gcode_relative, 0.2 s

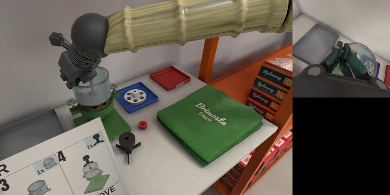R 837 117 255, 64 30 -71, 41 -91 -1, 5. Base. Camera 314 109 558, 71 -32 -63, -43 -90 -2

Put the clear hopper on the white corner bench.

G91 G1 X-0.4 Y0.0 Z36.2 A0.0 B0.0 C0.0 S0.0
